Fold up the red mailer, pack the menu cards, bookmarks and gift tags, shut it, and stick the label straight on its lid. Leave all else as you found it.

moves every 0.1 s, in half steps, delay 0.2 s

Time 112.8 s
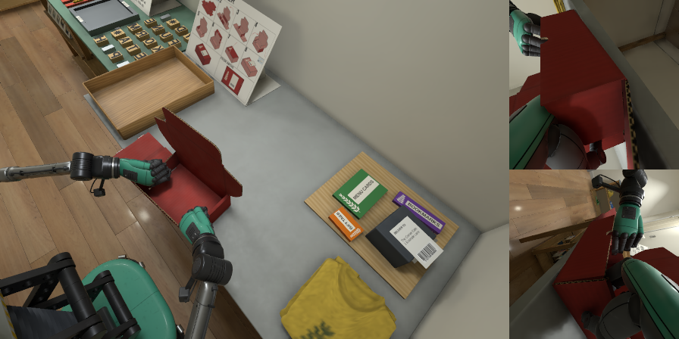C558 R472674316523582553419486558004t515534622i522553623m505552623r490543556l478542551e460642198 L440671361558540571423500564000t519464607i519450608m506455562r490457556l478458551e311655336

Rt504530487i498487495m499482490
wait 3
Rt503528488i499488495m498483490
R498506502t503525490i500491496m498485491
R498512502502498502500t502522492i500492497m498486492
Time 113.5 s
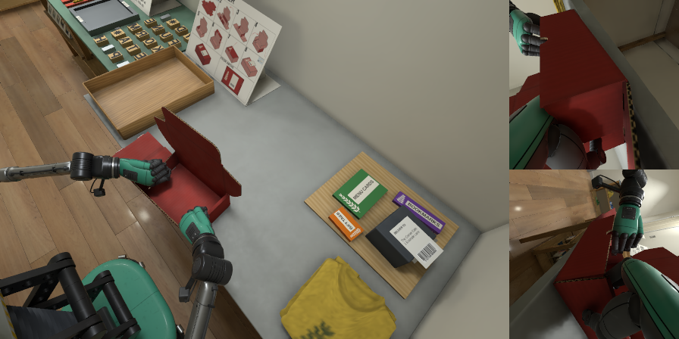C558 R472674316523582553419486557003t515534622i521552624m506552624r490543556l478542551e460642198 L440671361558540571423500564000t519464607i519450608m506455562r490457556l478458551e311655336

R498516500t502520493i500494497m498488493
R498520500t502519494i499495498
R498526502498500502500t502518494m497489494
R498530502t502517495i499496499
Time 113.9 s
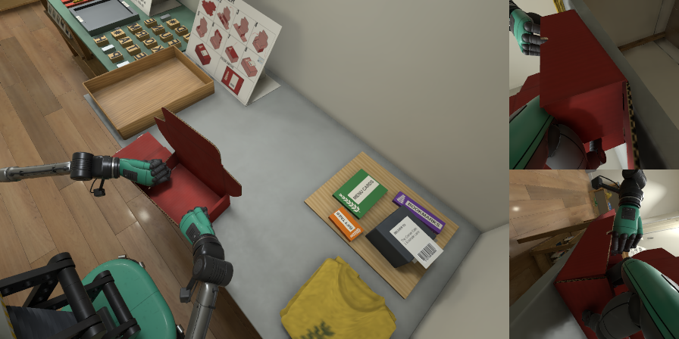C558 R472675316523581554419485557004t515533623i523552624m508552624r490543556l478542551e460642198 L440671361558540571423500564000t519464607i519450608m506455562r490457556l478458551e311655336

R498534500t502517494i499493497m497491496
R500536502 L502502500t502480487
R500538502m497491496
R500538502t503516495i498494497
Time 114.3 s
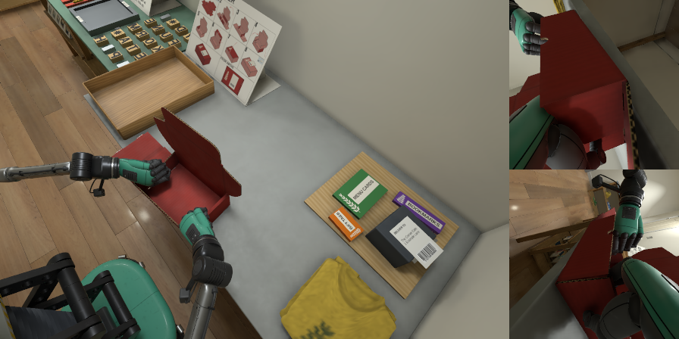C558 R472676316523580555419484557004t513533622i523552624m507552624r490543555l478542551e460642198 L440671361558540571423500564000t519464607i519450608m506455562r490457556l478458551e311655336

hold
hold
hold
hold
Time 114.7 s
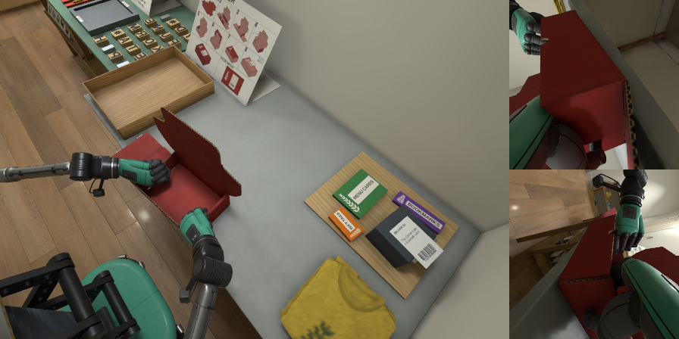C558 R472676316523580555419484557004t513533622i523552624m506552624r490544555l478542551e460643198 L440671361558540571423500564000t518464607i519450608m506455562r490457556l478458551e311655336

L502502502498492502500
L500500504496482502500
L498500504496478502500
L496500504496478502500
R500536500 L496500506496476504500
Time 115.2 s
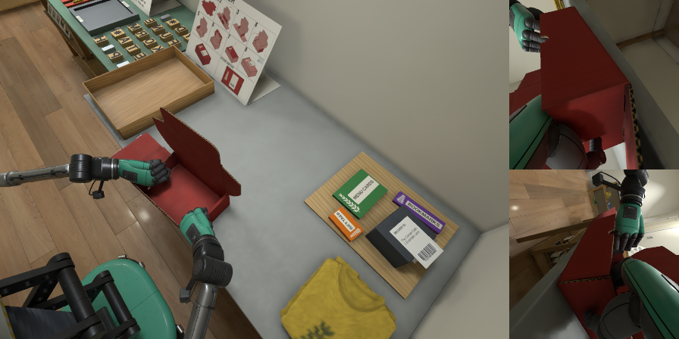C558 R472676316523581555419484557004t513533622i522552624m506552625r490544555l478542551e460643199 L439671361552542574418501557000t518464607i519450608m506455562r490457556l478458551e313660329

L497500508496476504500
hold
L500502506498494500500
hold
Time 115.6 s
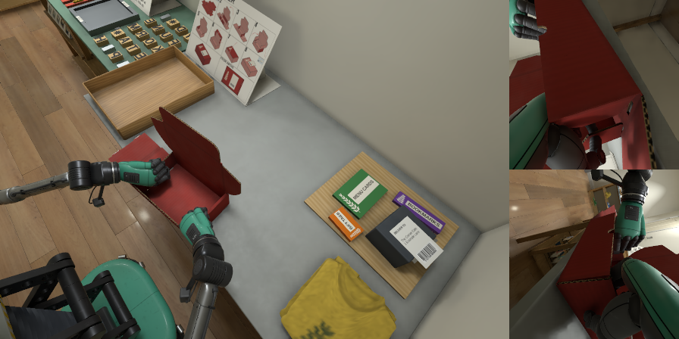C558 R472676316523581555419484557004t513533622i522552624m506552625r490544555l478542551e460643199 L437671361539545580410500544000t518464607i519450607m506455562r490457556l478458551e317664320

hold
hold
L502502502500500500500
Lt502479486i504519484
hold
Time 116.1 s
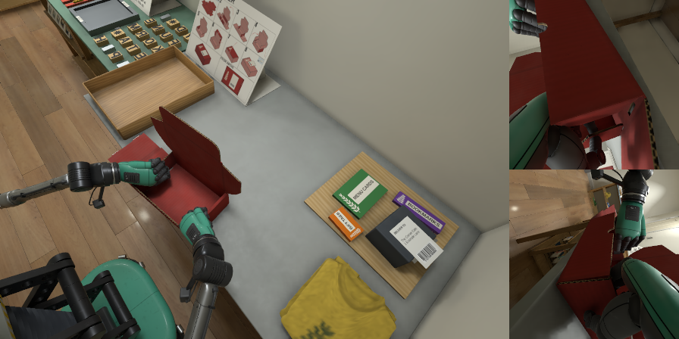C558 R472676316523581555419484557004t513533622i522552624m506552625r490544555l478542551e460643199 L437671361539546580410501544000t518464607i519450607m506455562r490457556l478458551e317664319

hold
L504502502
hold
L502502504
hold
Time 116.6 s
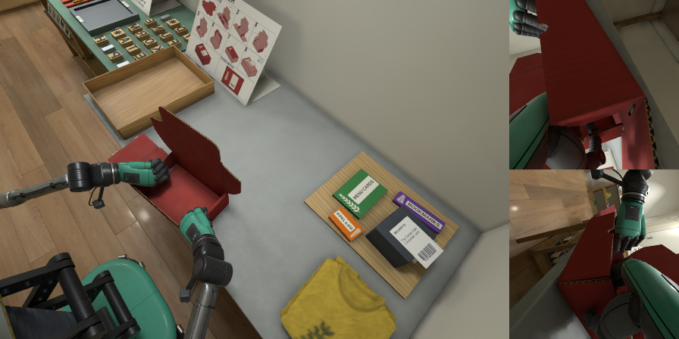C558 R472676316523581555419484557004t513533622i522552624m506552625r490544555l478542551e460643199 L437671361539546580410501544000t518464607i520450607m506455562r490457556l478458551e317664319

Lt502485491i503514489
L503502508t501495497i501505497
L503502510500498502500t500501500i500499500
Lt500501500
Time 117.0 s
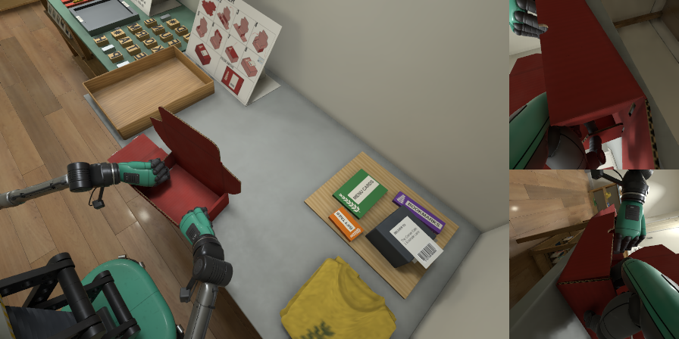C558 R472676316523581555419484557004t513533622i522552624m506552625r490544555l478542551e460643199 L437671361539546580410501544000t518465607i520450607m506455562r490457556l478458551e317664319

Lt500502500i500498501
Lt500502500i500498501
Lt500506501i499492501m500501502r500501502l500501501
Lt499510501i498486500m500501506r500502504l501502503
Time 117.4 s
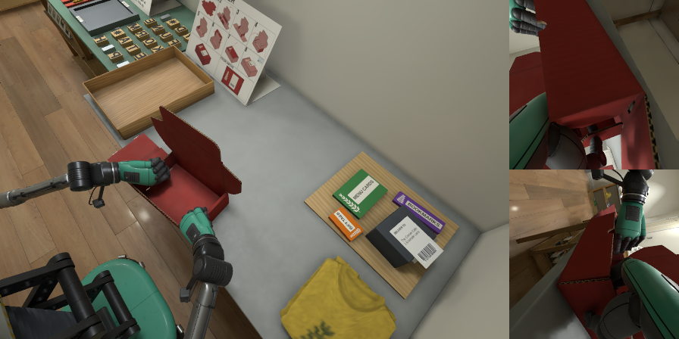C558 R472676316523581555419484557004t513533622i522552624m506552625r490544555l478542551e460643199 L437671362538546580410500543000t518467607i520448608m506455562r490457556l478458551e317664320

Lt498513499i497483499m500500507r501503505l501502506
Lt497513501i497482499m500500506r500501506l500501503
Lt497515509i497483506m500500505l500500502
Lt498513513i498488508m500501504r500500504l500500502
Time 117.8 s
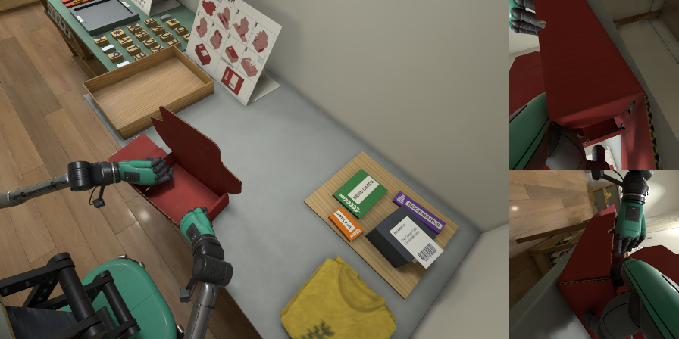C558 R472676316523581555419484557004t513533622i522552624m506552625r490544555l478542551e460643199 L437671362538546580410500543023t516481608i517429608m506456570r490460561l478460556e317664320

Lt498509510i499493507r500500502
Lt501504505r500500502
Lm500500501l501500502
Lt500500501
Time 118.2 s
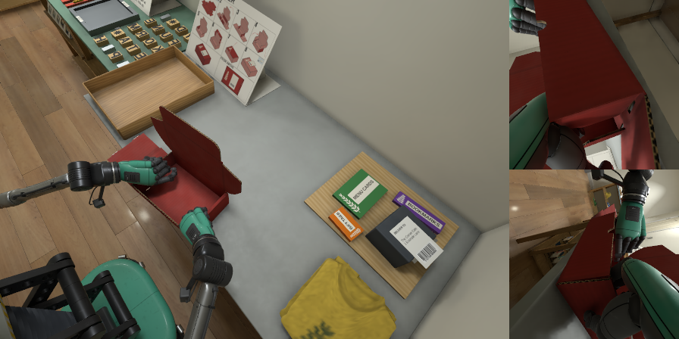C558 R472676316523581555419484557004t513533622i522552624m506552625r490544555l478542551e460643199 L437671362539546580410500543042t514494620i515416616m506457573r490459565l478460558e317664320

Lt498499499
Lt498498499
L502496502496502502500t500499499
L498476500485512509500t501501500l500501500
L494456500473522516500t502501500
L490448499465526521500t501499497
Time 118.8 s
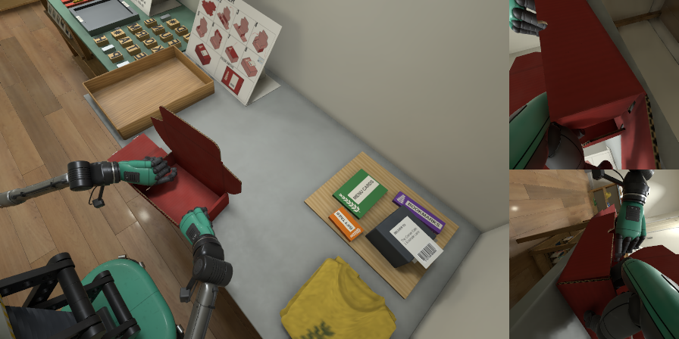C558 R472676316523581555419484557004t513533622i522552624m506552625r490544555l478542551e460643199 L437670361539548578411500545041t514493621i515416617m506457574r490459566l479460559e317663324

L490446497462526525500t501497495
L488444499456520527500t500498496e541466571
L486446501448512528500e554474554
L484450501444506528500t500500499
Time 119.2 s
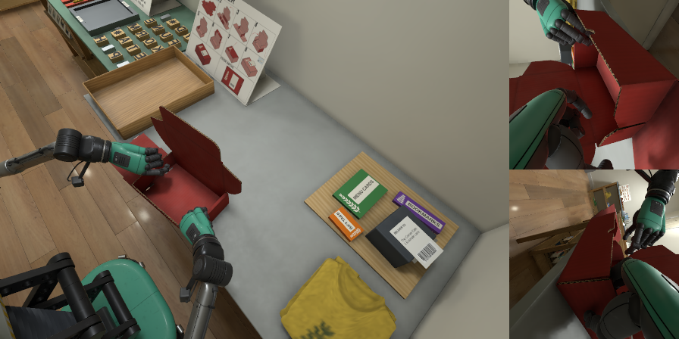C558 R472676316523581555419484557004t513533622i522552624m506552625r490544555l478542551e460643199 L434659360542572556420500560040t515491617i515416617m506457574r490459566l479461559e321654343

L477454508446502528500
L460460523448504524500
L443468538451506516500
L430476549458506507500
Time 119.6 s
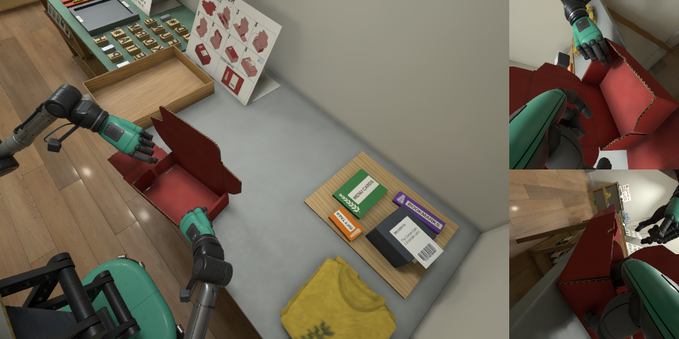C558 R472676316523581555419484557004t513533622i522552624m506552625r490544555l478542551e460643199 L428648359527594521422509562039t515491616i515416617m506457574r490459566l479461559e330649352

L424484556464506503500
L422488558466506501500
L430490551470506500500e482494499
L460494533482502501500e492498501
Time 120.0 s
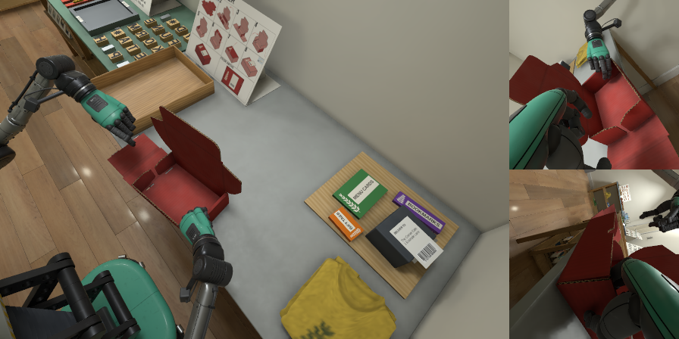C558 R472676316523581555419484557004t513533622i522552624m506552625r490544555l478542551e460643199 L414643367524597495424522561039t515491615i515416617m506457574r490459566l479461559e325647353

L489500513
L502504504498500502500
hold
L504502502
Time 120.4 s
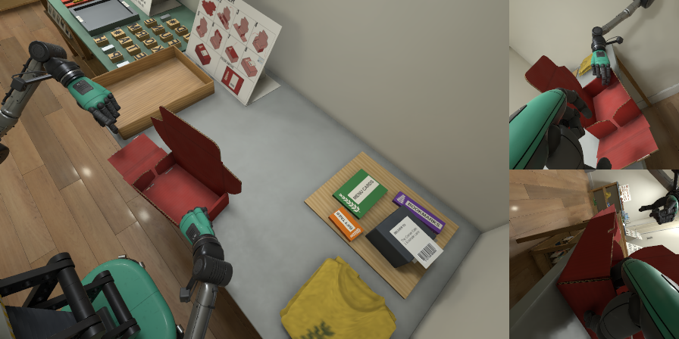C558 R472676316523581555419484557004t513533622i522552624m506552625r490544555l478542551e460643199 L404642373525595481425531559039t515491615i515416617m506457574r490459566l479461559e322646353

Lt500502502i501496503m500500505
Lt504509506i503489507m499493525
Lt499515508i504486508m498468545
Lt497516505i507487504m501443541
Lt498511501i504494501m502451523
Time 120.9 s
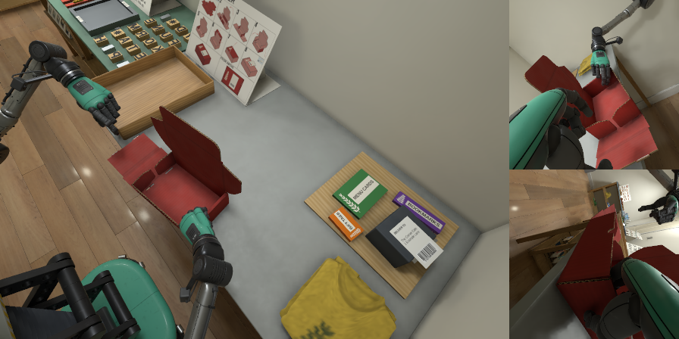C558 R472676316523581555419484557004t513533622i522552624m506552625r490544555l478542551e460643199 L404641373524595481425531559052t517497620i517406623m504454593r490459566l479461559e323646353

Li503496500m500471504
Lt501503500m500487500
hold
Lm500496500
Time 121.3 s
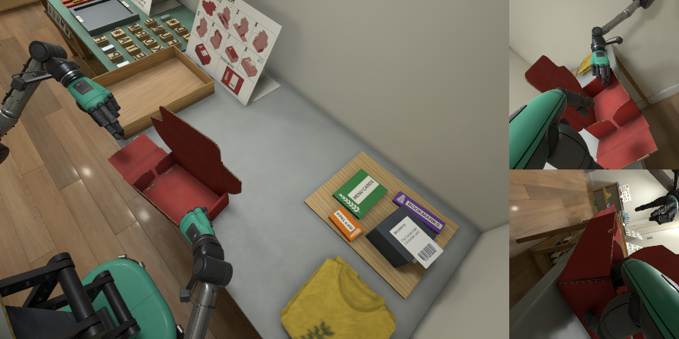C558 R472676316523581555419484557004t513533622i522552624m506552625r490544555l478542551e460643199 L404641373524595481425531559096t515511623i523395624m506400625r490459566l479461559e323646353

L498510506498498498500t500495502i500503501m500504500
L475536516495484492500t500489502i500509501m500510500
L452564528491470485500t500485501i500511500m500512500
L440576533489464483500m500511500
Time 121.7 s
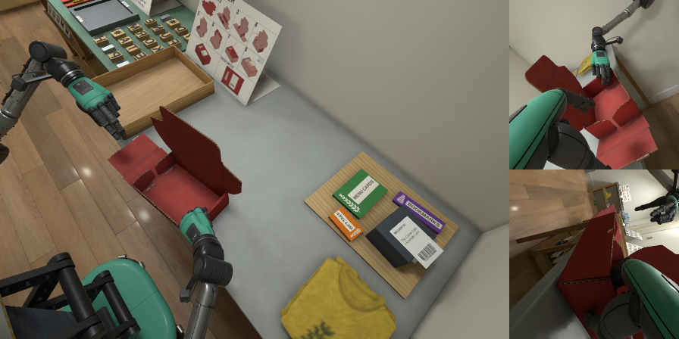C558 R472676316522581555419484557004t513533622i522552624m506552625r490544555l478542551e460643199 L403643373526594480425533557096t515510624i523398626m506397625r490459566l479461559e319648350

L442576532491466483500i501503498m500512500
L456574523493472484500i501506499m500505500
L473574514493480486500t500498498i500504500m500505500
L494570506495490490500t500497500i500505500
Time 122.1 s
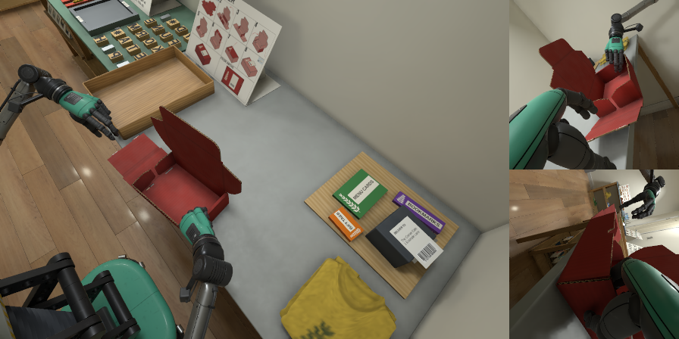C558 R472676316523581555419484557004t513533622i522552624m506552625r490544555l478542551e460643199 L390658380544588482419547534069t515495625i524409625m506413626r490459566l479461559e309657332

L508564499495496492500t500499500i500501500m500501500
L516558493497500492500t500492500i500505500m500504499r500500499
L519548489498500494500t500498500i500502500m500501500r500501500
L523528486t500495500i500503500m500502500
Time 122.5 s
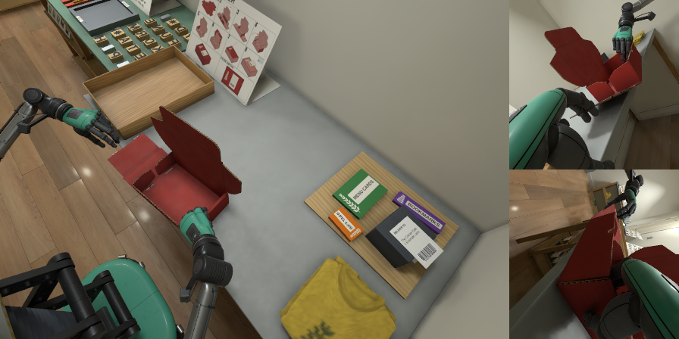C558 R472676316523581555419484557004t513533622i522552624m506552625r490544555l478542551e460643199 L389671381552584483420555526063t515493624i524414625m506415626r490459566l479461559e310660326

L525510484500500500500t500501500i500499500m500498500r500500501
L527498484500502500500
L527490486500504502500
L525480488500508504500
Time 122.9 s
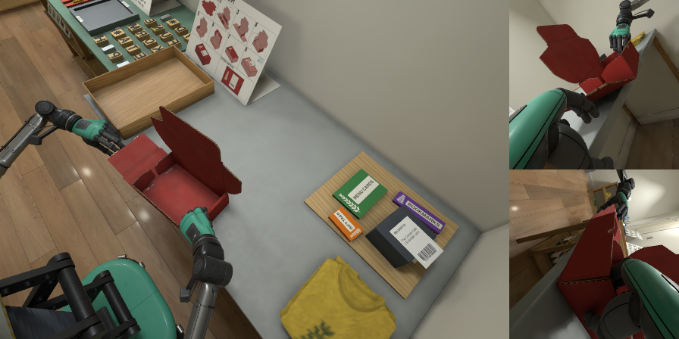C558 R472676316523581555419484557004t513533622i522552624m506552625r490544555l478542551e460643199 L393678377554582482422557526057t515489624i524417625m506416625r490460566l479461559e312662322

L525470490502512506500
L527464492505514508500
L529460492505518510500
L531458490505520512500
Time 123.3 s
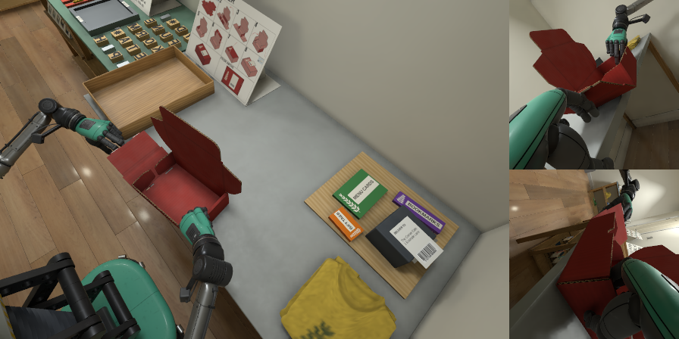C558 R472676316523581555419484557004t513533622i522552624m506552625r490544555l478542551e460643199 L398673374551583480423555531059t515490624i524416625m506415625r490460566l479461559e313662325

L529462490503518512500
L518478495502510506500
L508494501500504502500
L504502502
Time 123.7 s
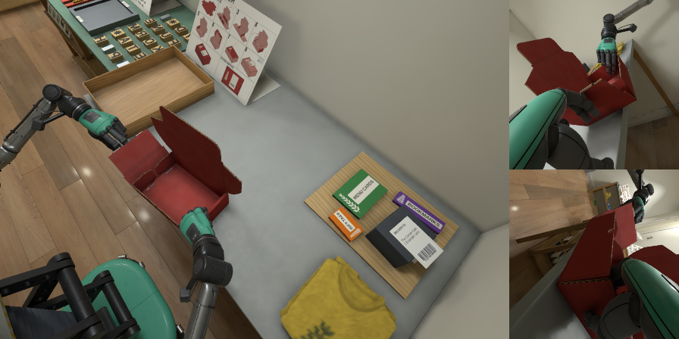C558 R472676316523581555419484557004t513533622i522552624m506552625r490544555l478542551e460643199 L403664371541588476424547544059t515490624i524416625m506416625r490460566l479461559e317658336

hold
hold
hold
L506504504
L508504503
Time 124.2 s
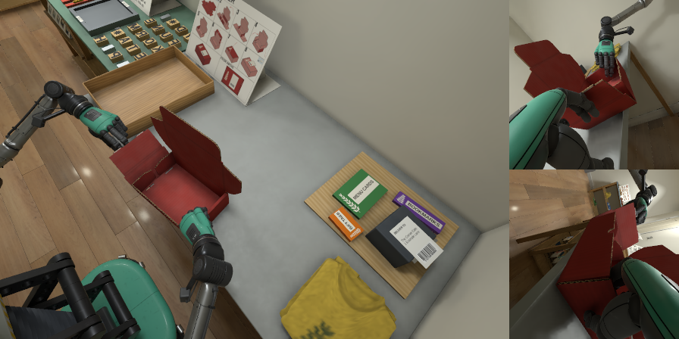C558 R472676316523581555419484557004t513533622i522552624m506552625r490544555l478542551e460643199 L403663371540588476424547545059t515490624i524416625m506415625r490460566l479461559e317658336

hold
hold
L508500501
L521484492504508506500
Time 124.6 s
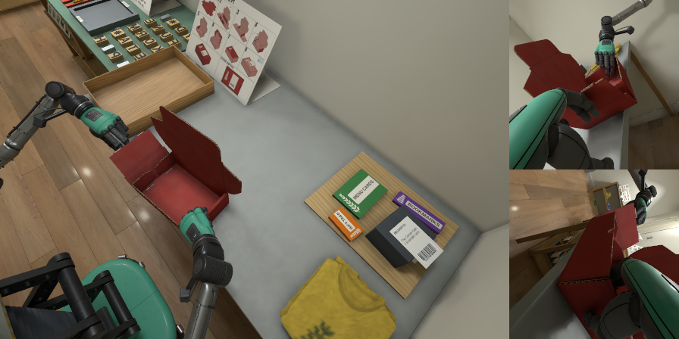C558 R472676316523581555419484557004t513533622i522552624m506552625r490544555l478542551e460643199 L404664371540588476424547545059t515490624i524416625m506416625r490460566l479461559e318658336

L539468481509518511500
L546464474509518511500e541486537
L548470472505514508500
L550478468500510504500
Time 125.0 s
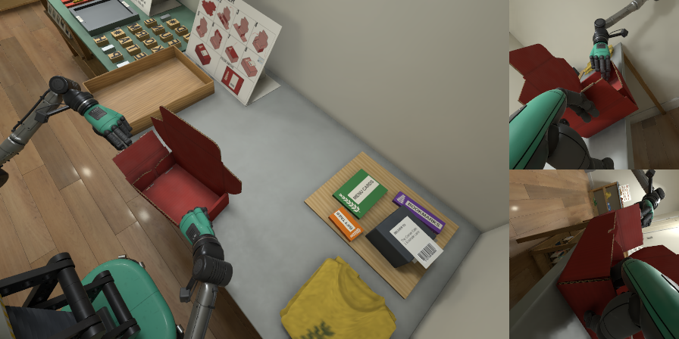C558 R472676316523581555419484557004t513533622i522552624m506552625r490544555l478542551e460643199 L410658367533592477426540554059t515490624i524416625m506416625r490460566l479461559e323656342

L550488466498504498500
L551498464498500494500m501500501
L551506464496500494500
L552512466
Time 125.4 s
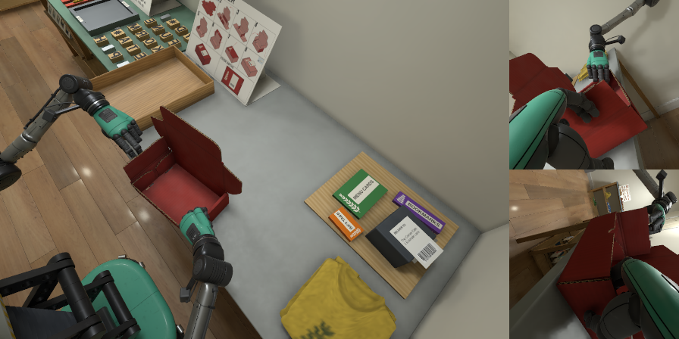C558 R472676316523581555419484557004t513533622i522552624m506552625r490544555l478542551e460643199 L419655360531592475428540557059t515490624i524416625m506416625r490460566l479461559e329656344

L550520466
L550528466m500497500
L544532469502498502500i500497500
L527524482i500499500m499496500
